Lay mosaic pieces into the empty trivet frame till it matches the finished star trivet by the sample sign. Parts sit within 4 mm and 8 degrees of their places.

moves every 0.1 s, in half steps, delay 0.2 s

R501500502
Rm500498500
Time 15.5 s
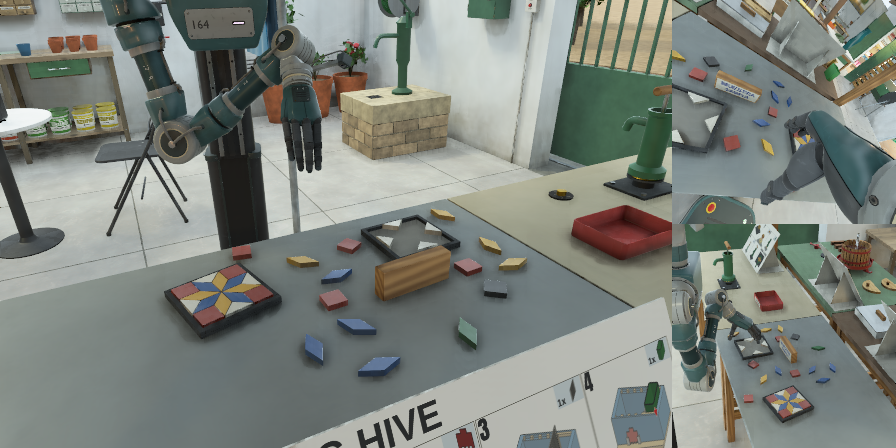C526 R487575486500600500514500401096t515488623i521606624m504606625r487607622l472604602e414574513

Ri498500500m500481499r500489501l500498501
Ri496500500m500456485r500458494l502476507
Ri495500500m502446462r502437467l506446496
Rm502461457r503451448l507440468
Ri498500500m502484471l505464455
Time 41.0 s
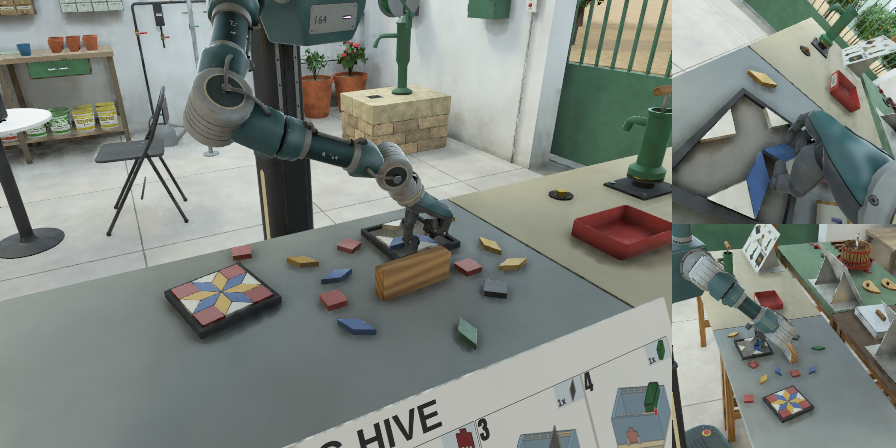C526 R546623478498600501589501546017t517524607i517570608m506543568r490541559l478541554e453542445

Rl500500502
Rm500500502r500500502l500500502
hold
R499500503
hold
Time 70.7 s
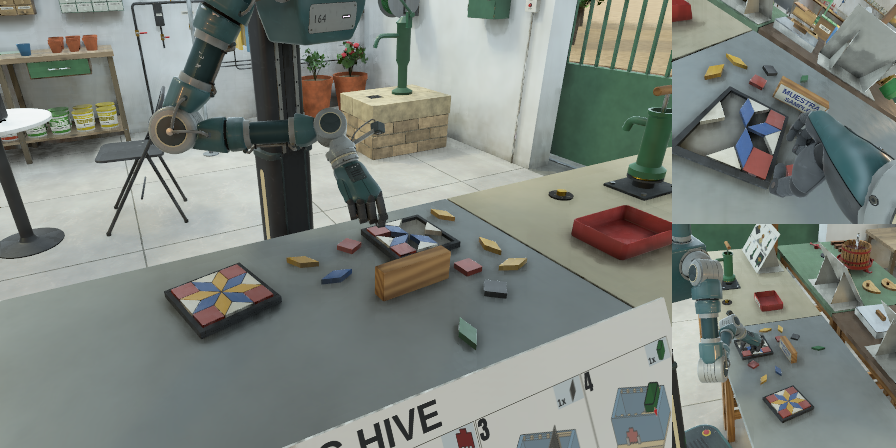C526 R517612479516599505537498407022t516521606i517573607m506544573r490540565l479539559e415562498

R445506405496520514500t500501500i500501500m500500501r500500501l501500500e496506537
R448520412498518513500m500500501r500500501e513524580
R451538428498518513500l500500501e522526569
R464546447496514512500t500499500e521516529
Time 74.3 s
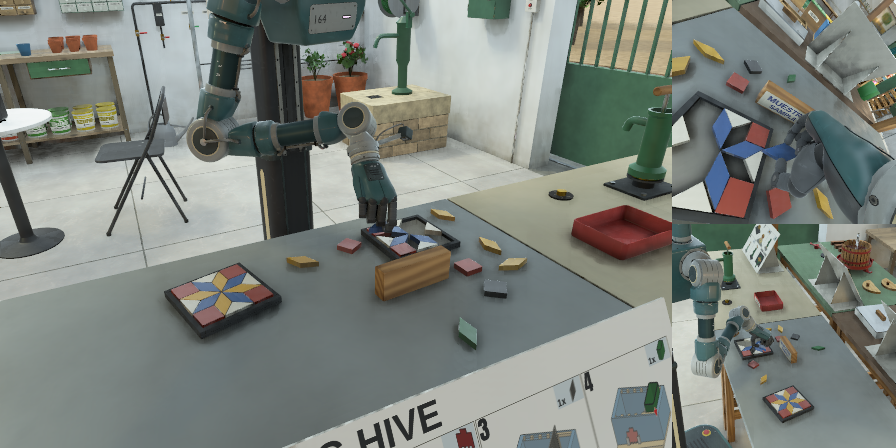C526 R526611473500600500532500405012t517527607i517565608m506545563r490542556l478542551e433572512

R574526571501488502500
R555532553501490502500
R535534532500494500500
R514528516
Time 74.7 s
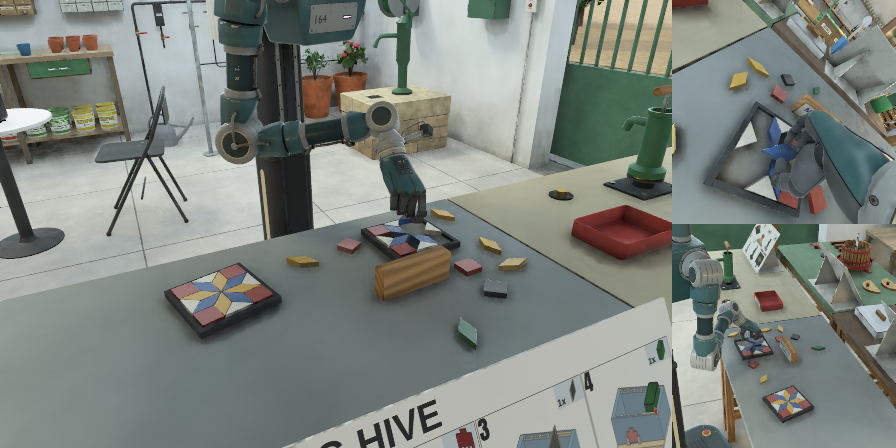C526 R541615488499600500540500408012t517527607i517565608m506545563r490542556l478542551e446575517

hold
hold
R501500502
R501500502500498500500
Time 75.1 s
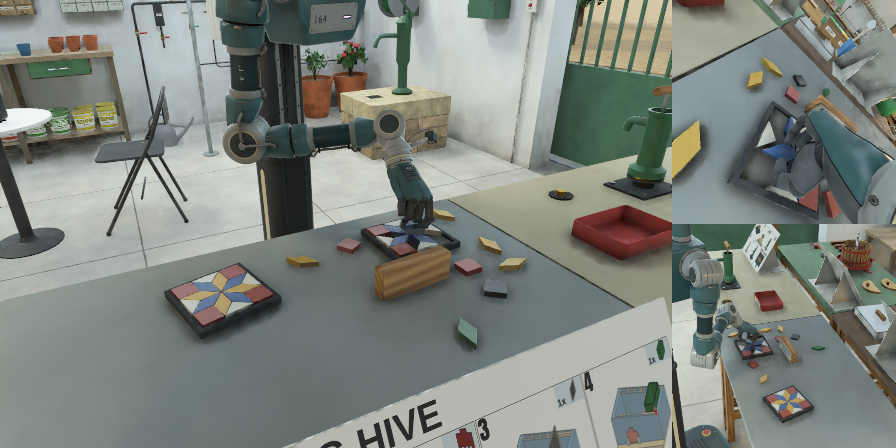C526 R544619491500600499542500409012t517527607i517565608m506545563r490542556l478542551e449575518

hold
hold
R507500502505498496500
R513498502508496493500
R511498502506496494500
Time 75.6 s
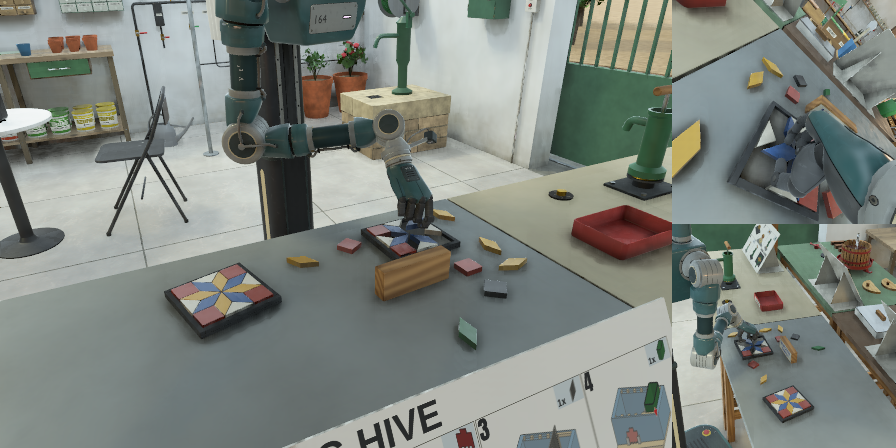C526 R545619491500600500543500410012t517527607i517565608m506545563r490542556l478542551e449575518

R505498502503498497500
hold
hold
hold
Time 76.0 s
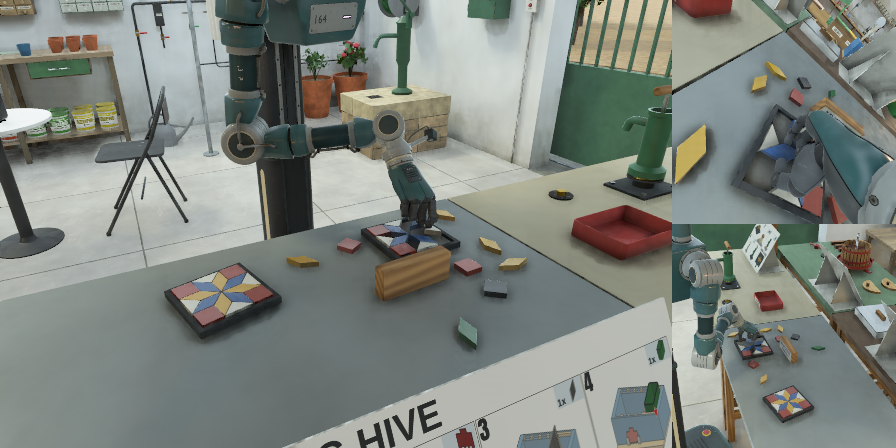C526 R546619491503600504545502410012t517527607i517565608m506545563r490542556l478542551e449576517

R501502502502500499500
R501506502504498501500
R501510502
R501514502t501503498i501496499r500501499
R502514499t500501500i500499500r500501500
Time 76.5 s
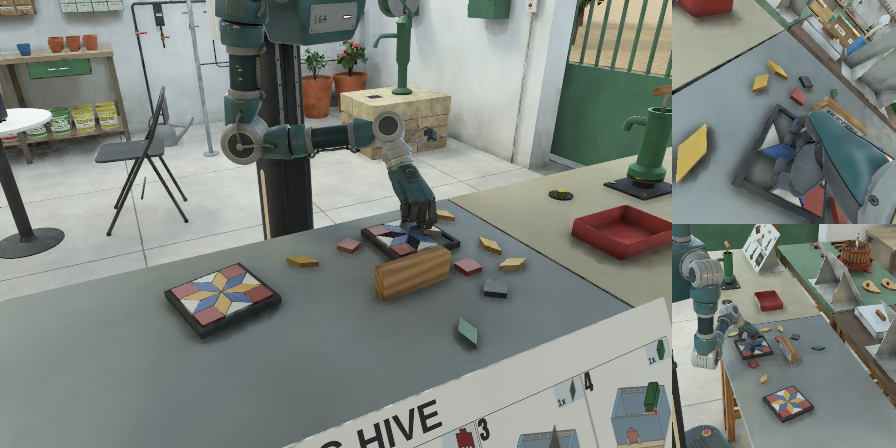C526 R546620491503600506545504411012t517527607i517565608m506545563r490542556l478542551e449576517

R502512499t500499500i500501500r500499500
Rt499498500r500499500
Rt500497500i500502500
Rt499497500i499504500m500499503r500499502l500499501
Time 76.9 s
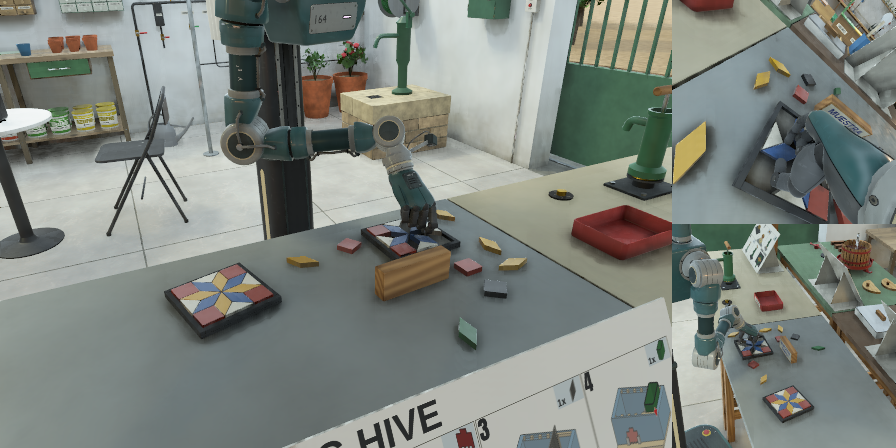C526 R547622491503600506545504411014t517526607i517566608m506545563r490542556l478542551e449576516

Rm500499507r500499504l500500503
Rm500498507l501498505
Rm500500506r500499506l500499503
Rm500500505
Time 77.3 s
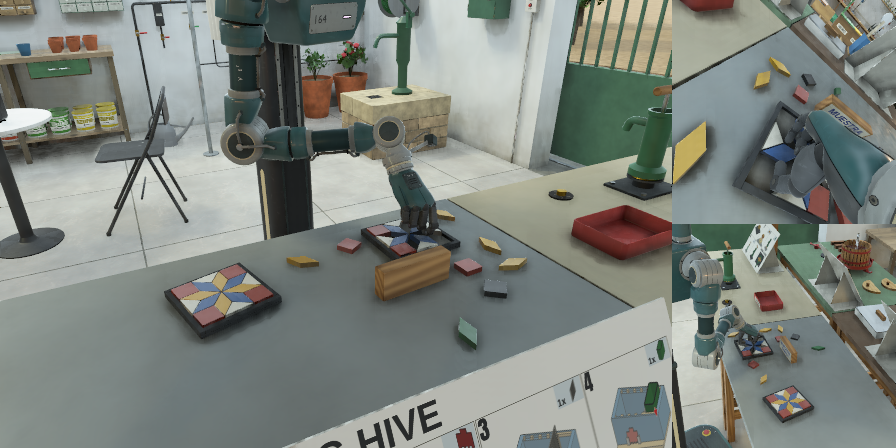C526 R547622491503600506545504411018t517523607i517570608m506543569r490541560l478541554e449576516

R501492502r500500504l500500502
R501480502
R506464492t500495499i500505499r500500502
R515452476498500501500t499492501i499509500l501500502
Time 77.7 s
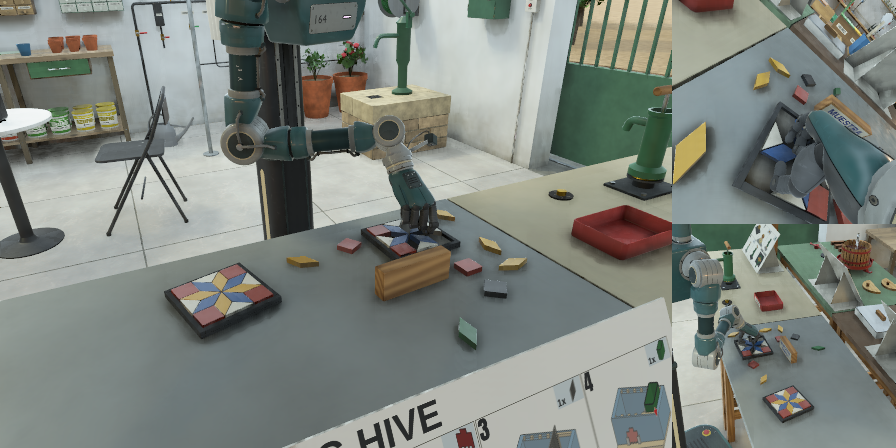C526 R547620491503600506545504411018t516523607i517570608m506543574r491540565l478540557e449576516

R528450446496500501500l501499502
R542464415497500503500l500500501
R551482391495500504500t500499500l500500501
R556498383495500504500
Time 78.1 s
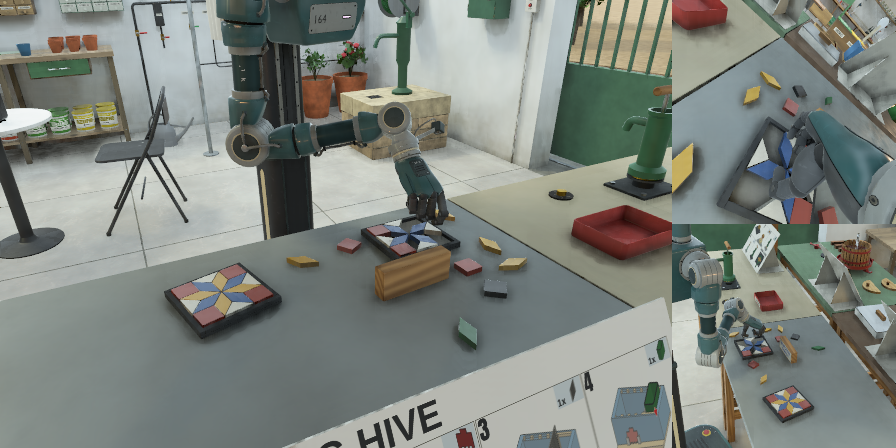C526 R551612481502600504545503411030t516516608i516578608m506543574r491540566l479539559e455576511

R550516389494500502500
R543534406494500502500
R528546435
R515546465
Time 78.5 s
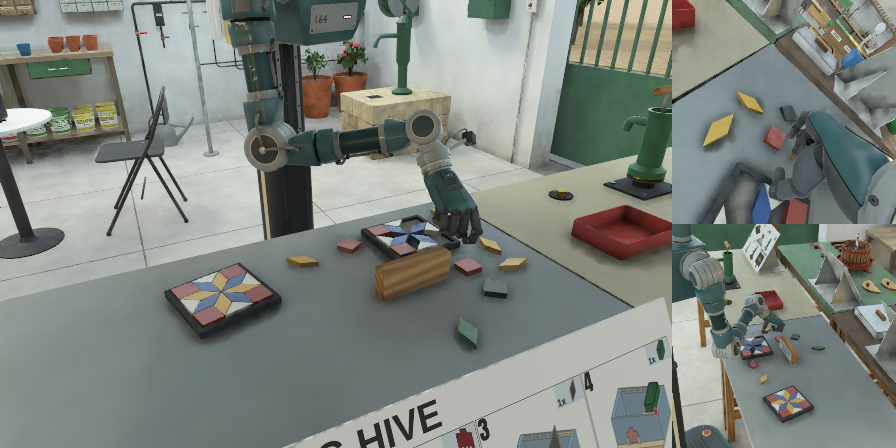C526 R562614459500600501546501411030t516515608i516579608m506543574r491540566l479539560e467574498

R504534488497500499500
R500516500
R498508505
hold
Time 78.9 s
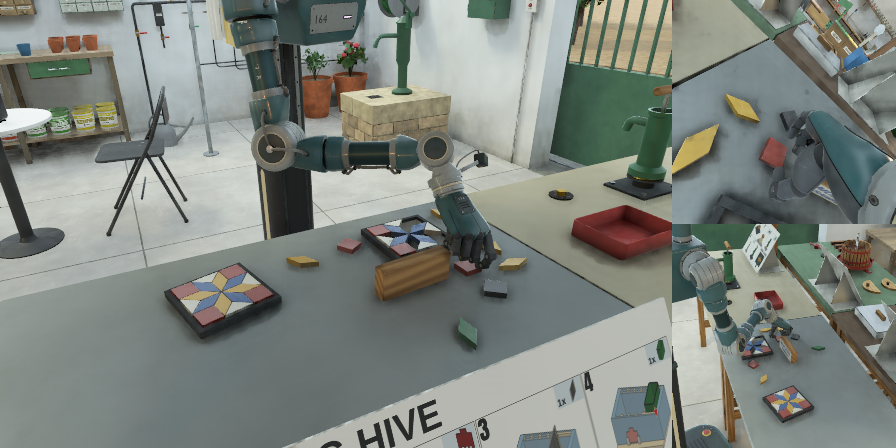C526 R564621454500600500546500411030t516515608i516579608m506543574r491540566l479539560e470573496

hold
Rl500499500
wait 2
R499498503
hold
Rl500500499
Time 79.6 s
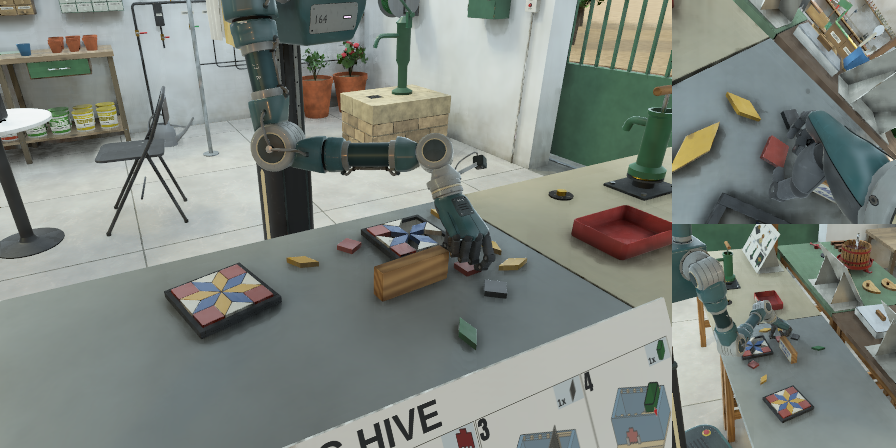C526 R564621454500600500546500411030t516515608i516579608m506543574r491540566l479539559e470573496

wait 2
R499486503
R499478504
R499492504
R501514502l500500501
R501518502
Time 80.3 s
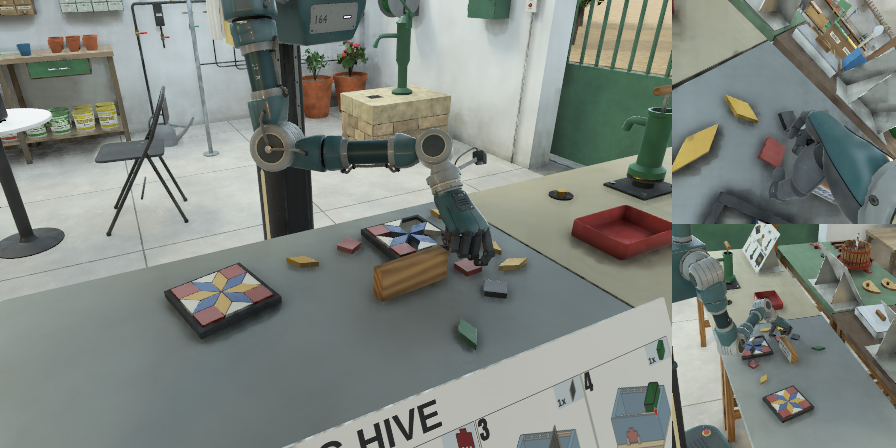C526 R563619454500600500546500411030t516515608i516579608m506543574r491540566l479539559e469573496

hold
hold
Rl500501500
hold
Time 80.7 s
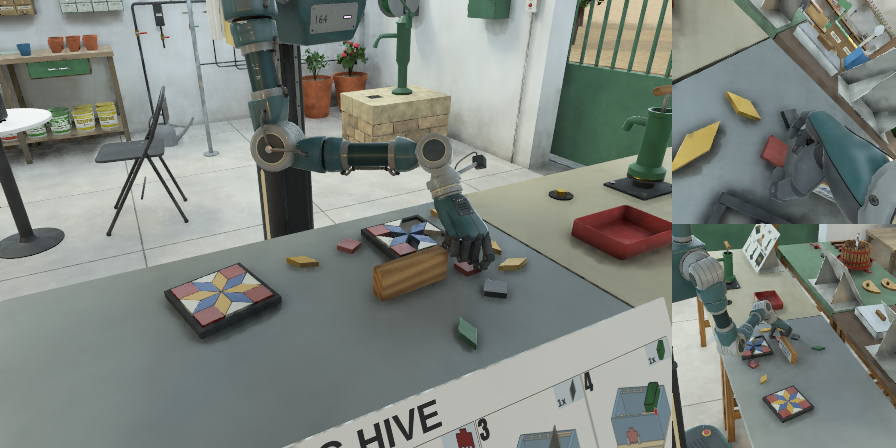C526 R564621454500600500546500411030t516515608i516579608m506543574r491540566l479539560e469573496

R501492502
R501480502
Rl501500500
R499504503
R499518503l500499500
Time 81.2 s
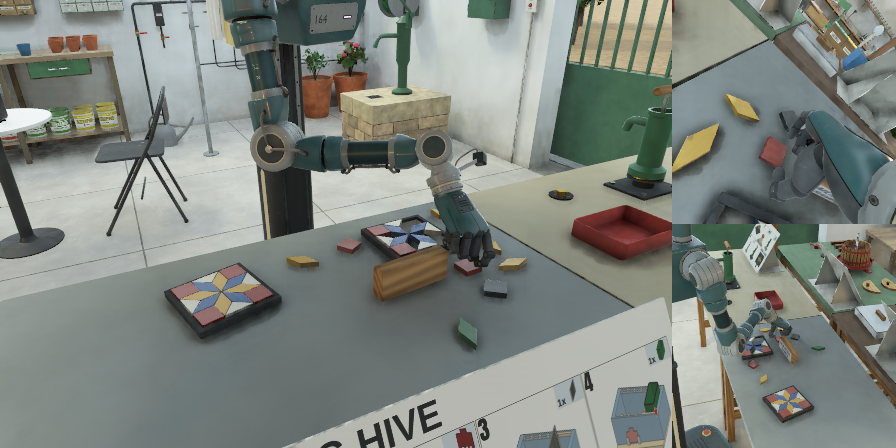C526 R564619454500600500546500411030t516515608i516579608m506543574r491540566l479540560e469573496

hold
R501504502
R501500502500498500500
hold
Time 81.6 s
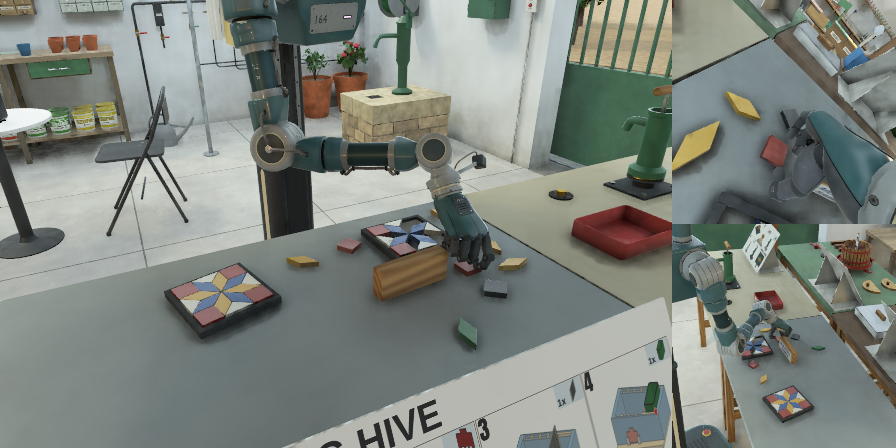C526 R564621454500600500546500411030t516515608i516579608m506543574r491540566l479539560e469573496

hold
R501486502
R501476502
R501490502
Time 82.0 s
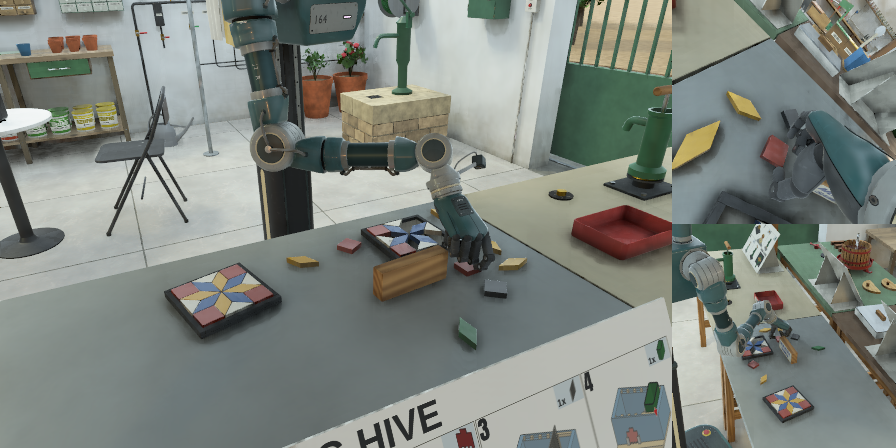C526 R564621454500600500547500412030t516515608i516579608m506543574r491540566l479539560e469573496

R499514503
R499520503
hold
R501500504
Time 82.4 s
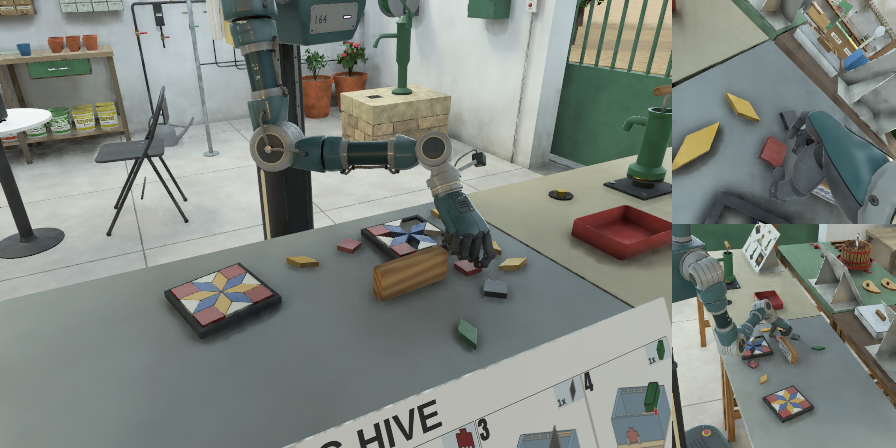C526 R564621454500600500547500411030t516515608i516579608m506543574r491540566l479539560e469573496

hold
hold
R501486502
R501476502
R501490502
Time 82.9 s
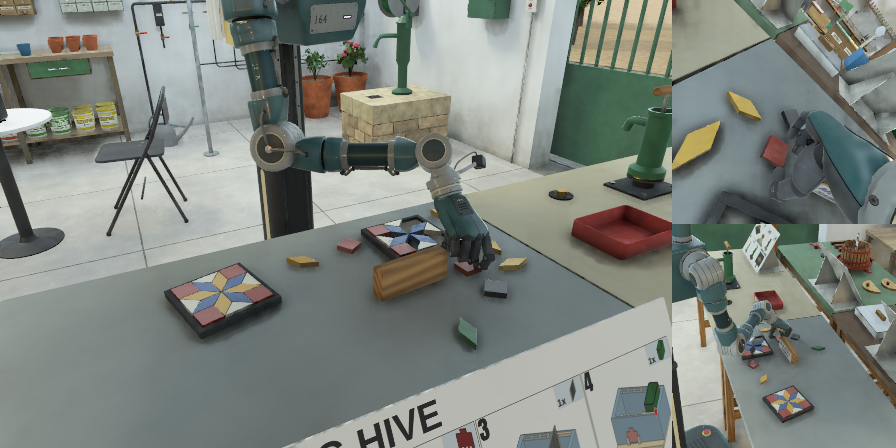C526 R564621454500600500547500411030t516515608i516579608m506543574r491540566l479539560e469573496

R499514503
R499518503
hold
R501500502
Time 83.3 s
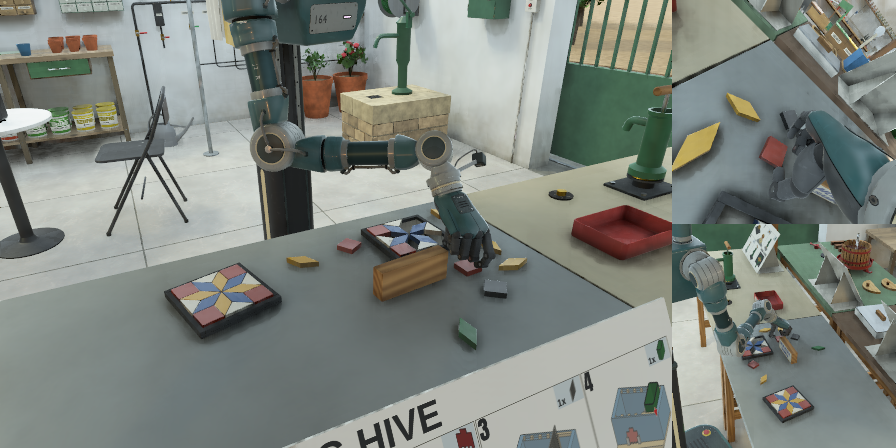C526 R564621454500600500547500411030t516515608i516579608m506543574r491540566l479539560e469573496

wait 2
R506510504499500498500
R511518507500498494500t500502499i500497500
R510520505t501504499i501495500
R505516502
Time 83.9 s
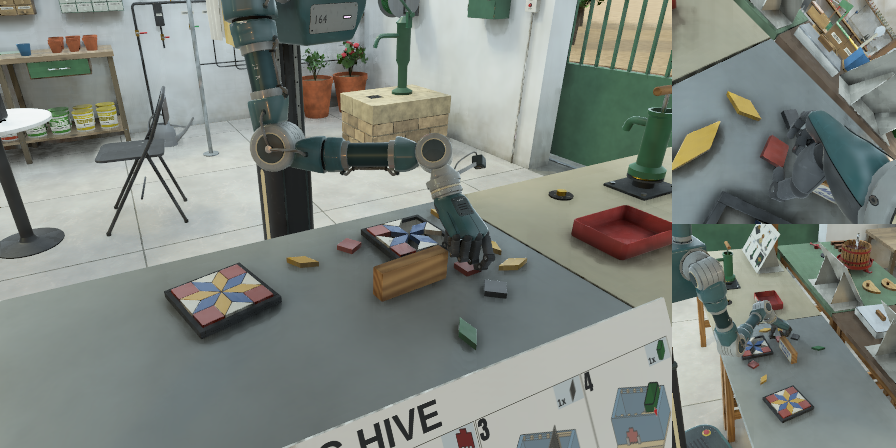C526 R564623454500600500547499412030t516515608i516578608m506543574r491540566l479539560e470573496

Rt501505500i501495500
Rt500504500i500495500
Ri500495500
Rt500499499i500498499
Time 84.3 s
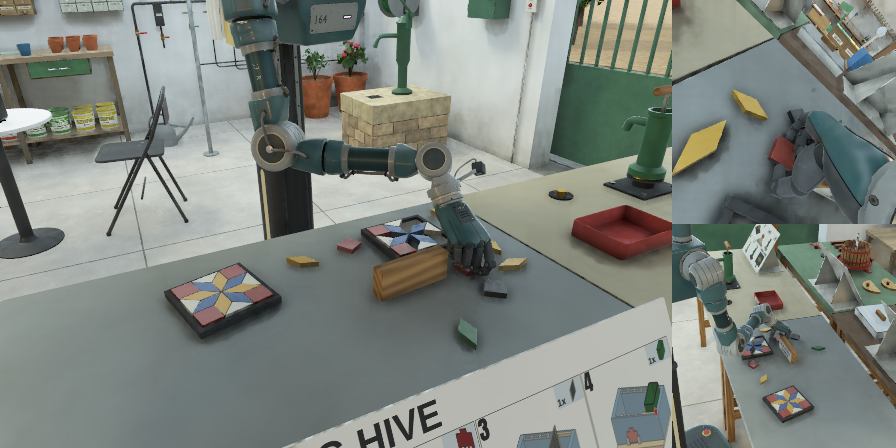C526 R565625455502600500547499412023t517520607i517573608m506543574r491540566l479539560e470573496

Rt500501499i501497498m500500498r499501498l500501498
Rt500504499i501496498m500500497r500500497l501500497
Rt500504499m500500497r500500497l501500497
Rt500505499i500495499m500500497r500500497l501500497
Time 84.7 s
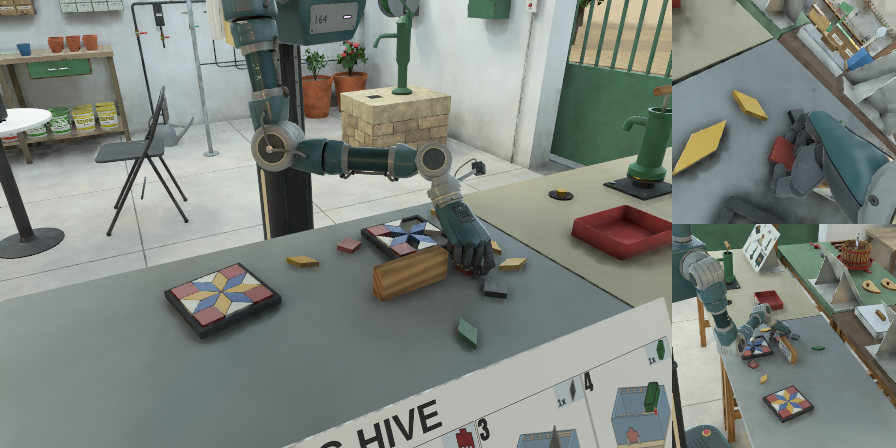C526 R565625455502600500547499412021t516520607i517570607m506543572r490540564l479539558e470573496

Rm500500497r500500497
R499492503m500500497r500500497l500500498
R501480502i501494498m500500497r500500497l500500498
R499462509
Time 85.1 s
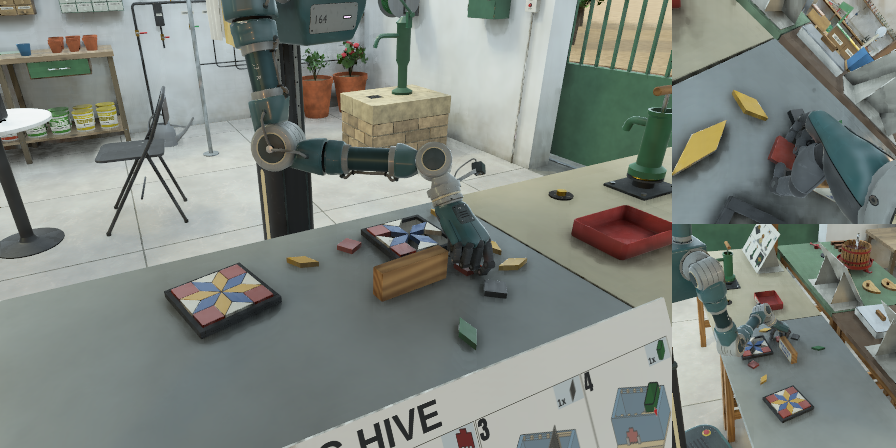C526 R565625455502600500547499412020t516521607i517571608m506543568r491540561l479539555e470573496

R496440518m500500497r500501497l500501498
R486436545
R475448581500502500500
R466476603m500501498r499501499l500501499
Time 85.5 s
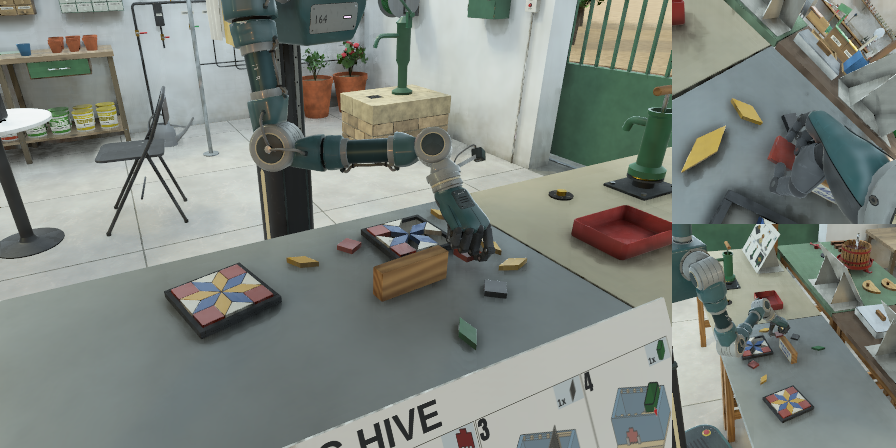C526 R564615458503600500547498412020t516521607i517570608m506544565r491541557l479540552e468574498

R467506605500504500500
R473530580
R485540548t501505498r500502499l500501499
R494532519
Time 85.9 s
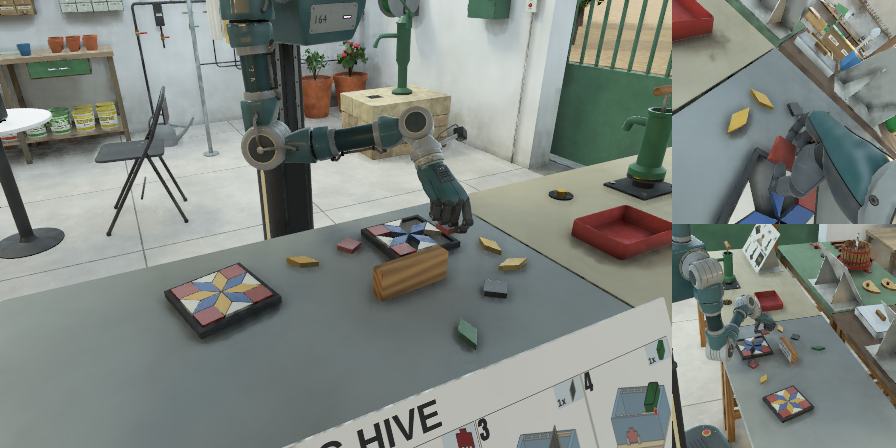C526 R558614477503600500545498411021t516521607i517570608m506544563r490541557l478541552e461576509

R500518506
hold
hold
R499498503
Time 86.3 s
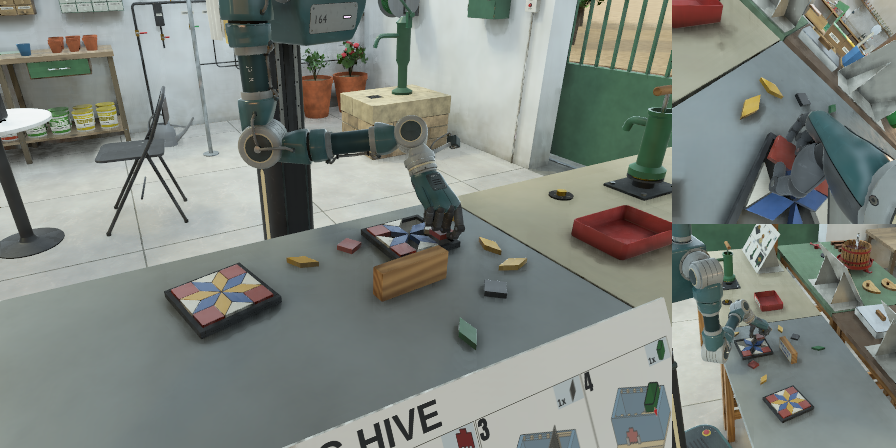C526 R557619479503600500545499411021t517521607i517570608m506545563r490543556l478542551e460576510

hold
R499502503501498504500
R499504503503496503500
R501506502
R498508501501498502500
R499506503
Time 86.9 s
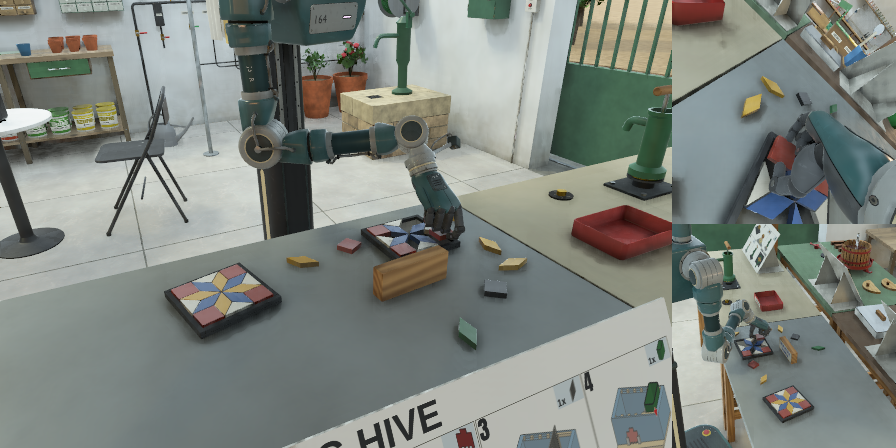C526 R557619479501600502547501412021t517521607i517570608m506545563r490543556l478542551e460576509

R499504503
R499506503
R499508503
hold
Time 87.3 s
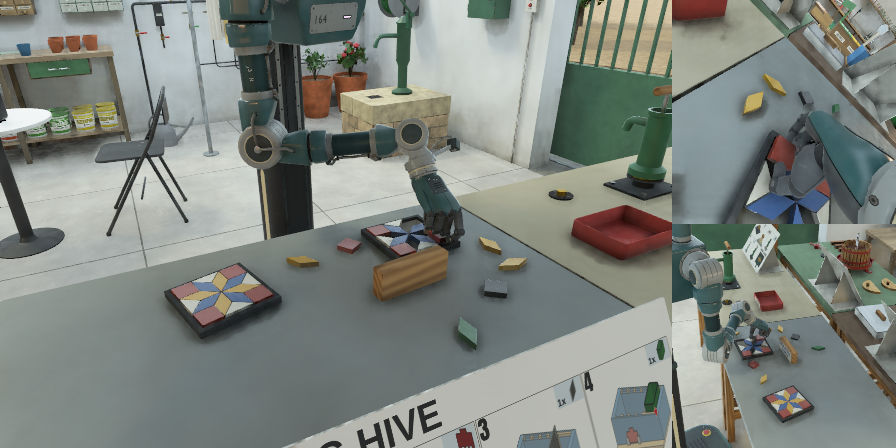C526 R557621479501600502547501412021t517521607i517570608m506545563r490543556l478542551e460576509

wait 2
Rt499502499i500497499
Rt500499500i500499500
Ri500501500
Rt500498500i500502500
Rt500498500i500503500
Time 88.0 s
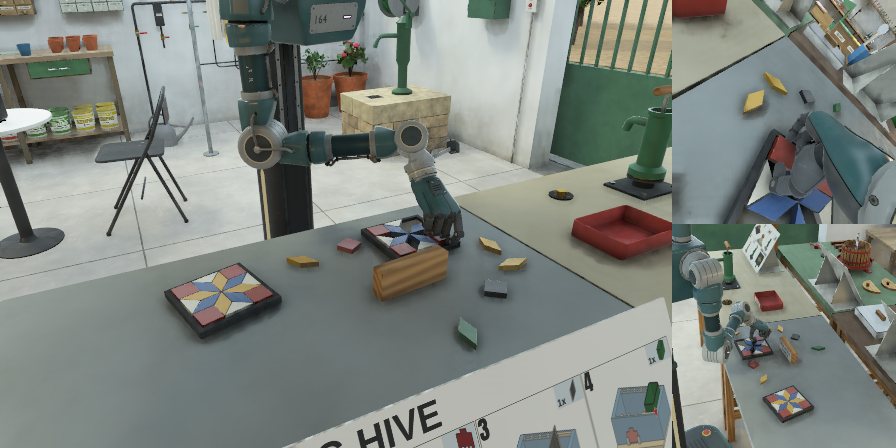C526 R557622479501600502547501412022t517521607i517571608m506545563r490543556l478542551e460576509

Rt499497500i499504500m500499505r500499502l500499501
Rm500498507r500498506l501498505
Rm500499507r500499504l500498504
Rm500500506r500497504l501499506
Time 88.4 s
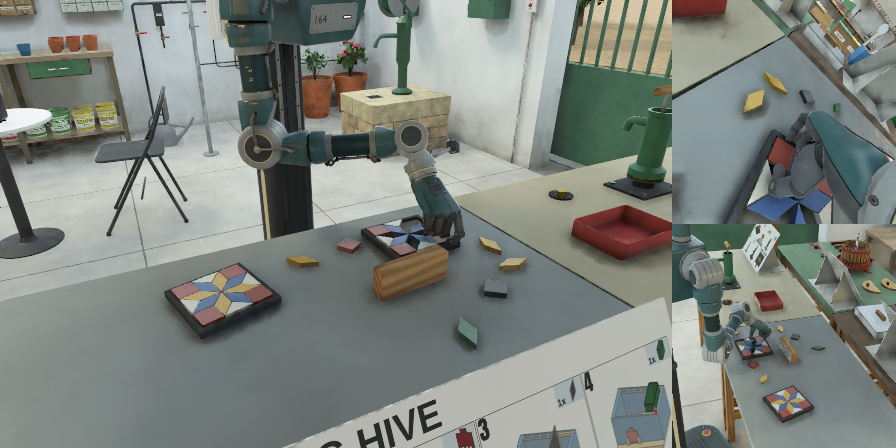C526 R557622479501600502547501412026t517518607i516575608m506544566r490542557l478541552e460576509

Rt500501500r500498504
R501492502m500501503l501499504
R501482502
R495468504495498498500t500501499i500499499r500501502l500500501
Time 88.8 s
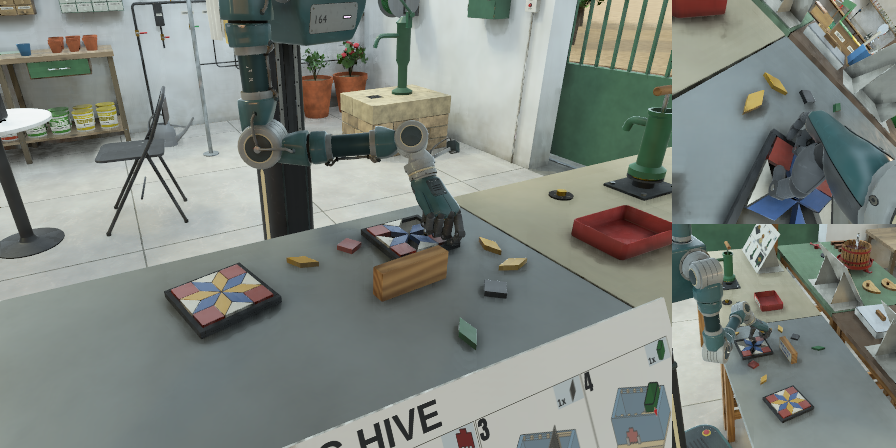C526 R557622479501600502547501412027t516517607i516576608m506543573r490539563l479540558e460576509

R486456503487494494500t500504499i501496499m500500499r500501500l500500499
R466454499480484490500t500502500i500498500m499500500r500501501l500501500
R440458493472472487500t500501500i500499500l501500500
R422468489469460485500t500503499i500497499m500500498r500500499l500500499
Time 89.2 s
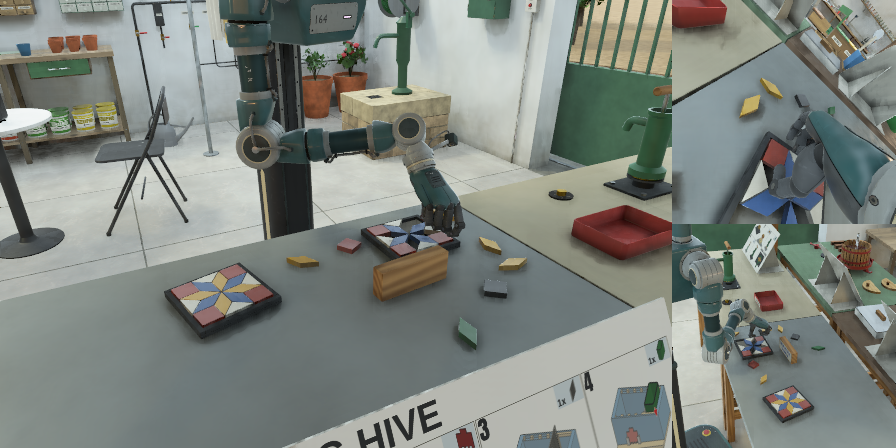C526 R556616479502600498548497413024t516519606i516574607m506544574r490540565l479539559e458576509

R413478488471454483500t500499500i500499500m501500500r500500501l500499500
R412488486476450481500t500501500i500497500m501500500r500500499l500500499
R411494487481448481500t501499501i500501501m500500502r500500501l500500501e349416428
R412496484486444484500e366398420
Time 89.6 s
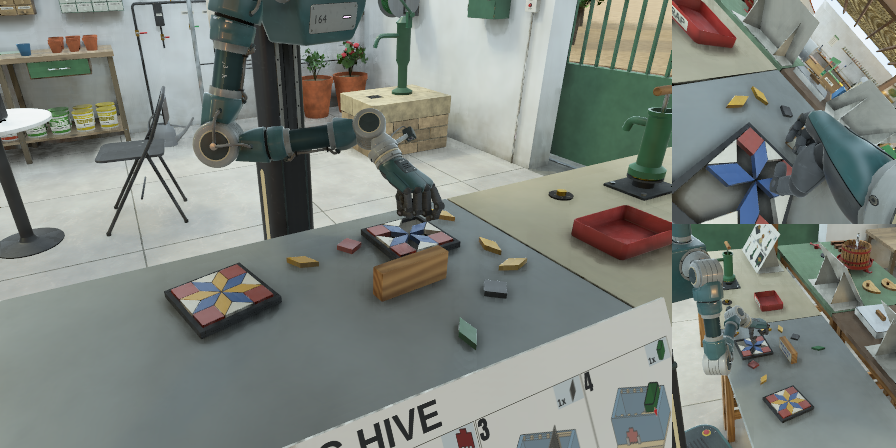C526 R542609476515597480566475429020t516522606i517571607m506544573r490540565l479539559e434571501

R414496484492440488500e386386417
R415498481497438492500e409376409
R415498481501438497500e434372404
R416500479501436504500e459374406
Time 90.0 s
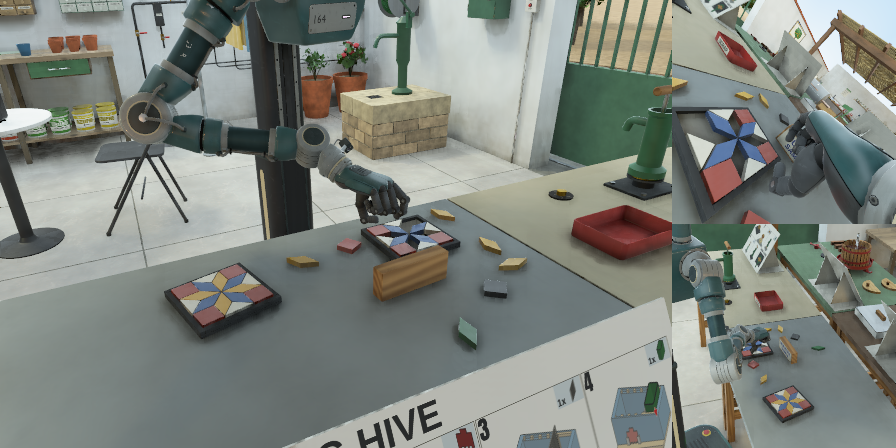C526 R522608472535592481585460466022t517521607i517572608m506544575r490540566l478539560e403547481

R419500480503434509500
R421504479502432516500
R421508479501430521500
R422514479497428527500
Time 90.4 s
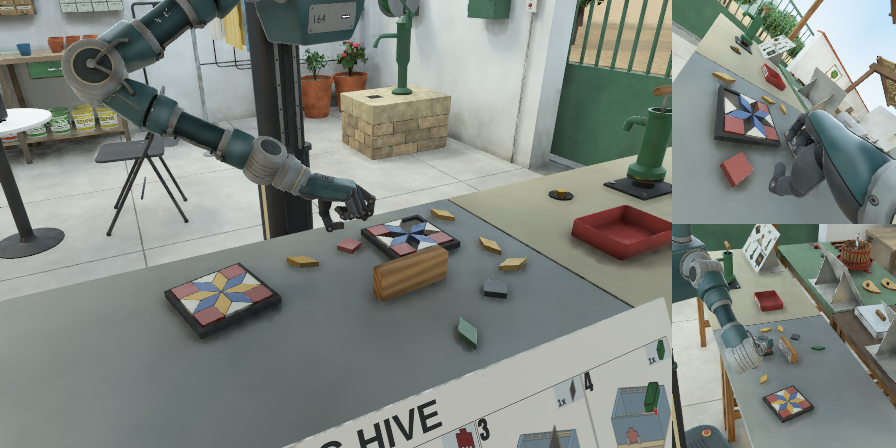C526 R505608469537593498593463506022t517521607i517572608m506544575r490540566l478539560e397523464

R426524482492428531500
R436536487488430532500
R451548492485434531500
R471550495485446524500
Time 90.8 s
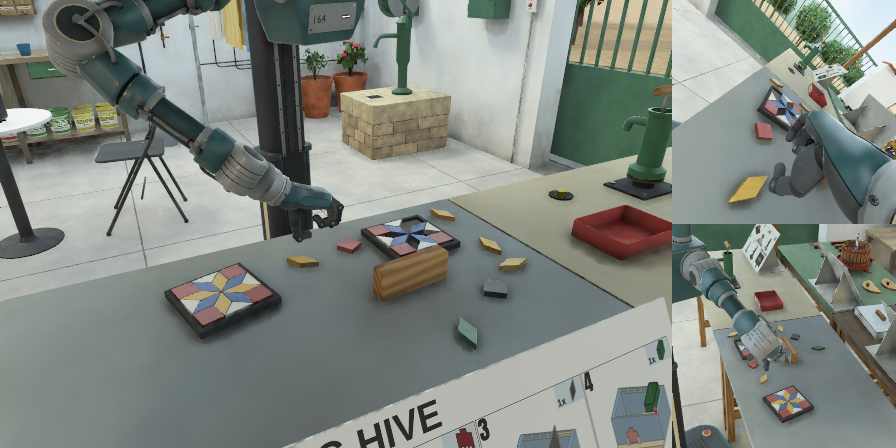C526 R490611466520598508586478547022t517521607i517572608m506544575r490540566l478539560e400515456

R489542498488462515500
R501526502493478509500
R503510503
hold
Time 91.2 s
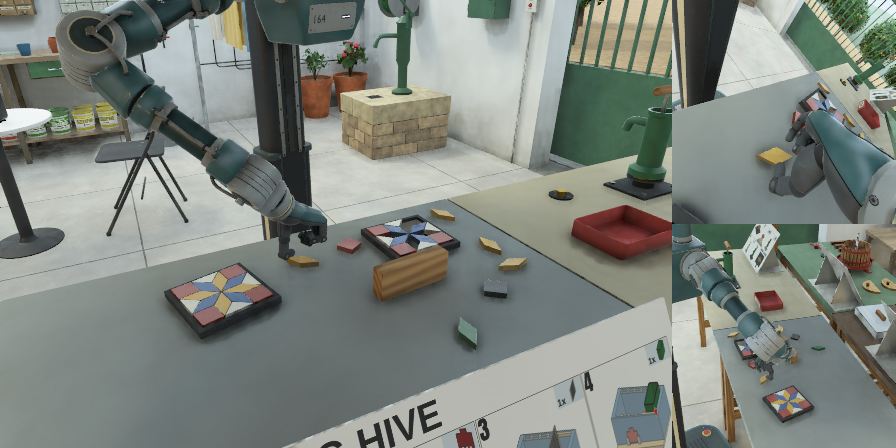C526 R482621464501600502562498578022t517521607i517572608m506544575r490540566l478539560e407522453

hold
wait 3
R503500503
hold
hold
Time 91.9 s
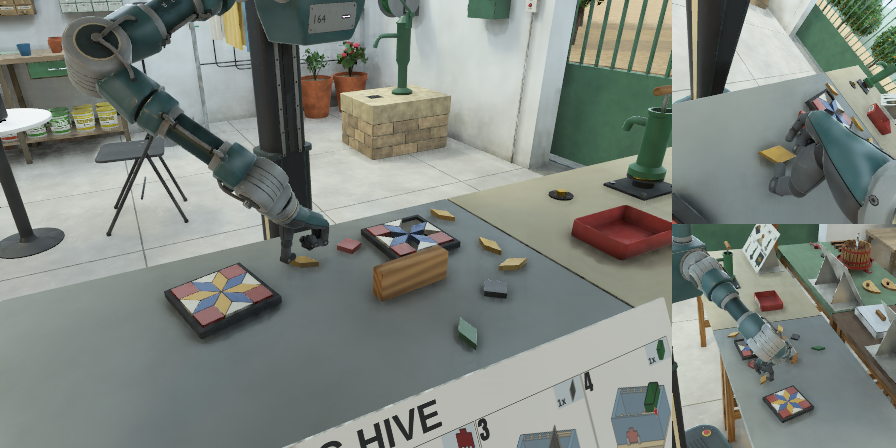C526 R482622464500600501561499579022t517521607i517572608m506544575r490540566l478539560e407522453

hold
R501510502
R500522500t500503500i500497500
R500524500t500505500i500495500
R501518502i501495500
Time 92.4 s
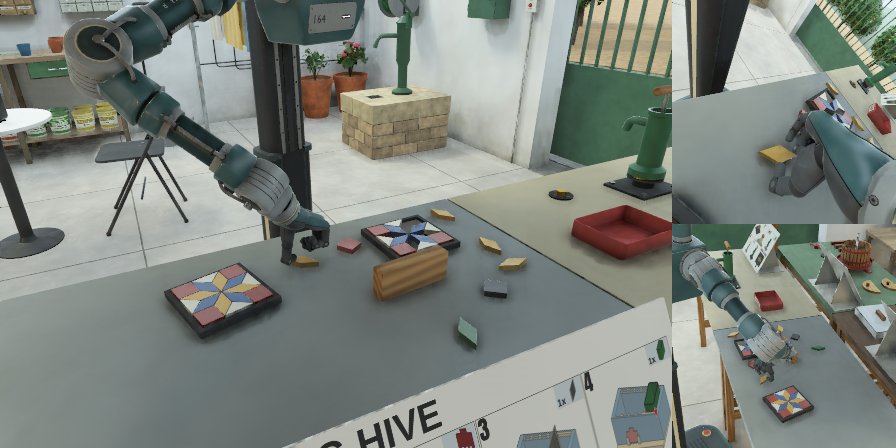C526 R482624464500600501561499579021t517521607i517571608m506544575r490540566l478539560e408524453

Rt500503500i501495500
Rt500502500i501495500
Rt500502500i500497500
Rt500499499i500499499m500500499
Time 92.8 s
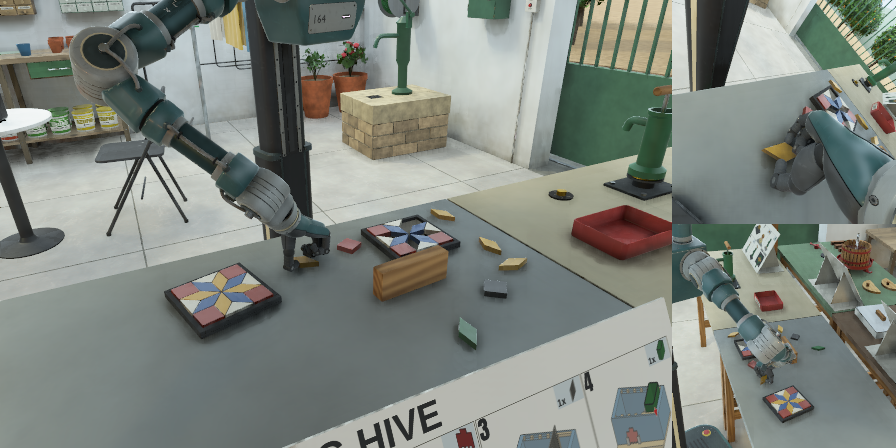C526 R482627464500600501561499579014t517526607i518566608m506544575r490540566l478539560e409526454

Rt500502498i500497498m500500497r500500498l501500498
Rt500503498i500496498r500500497
Rt501505499i501495499m500500497l501500497
Rt500504499i501494498m500500497r500500497
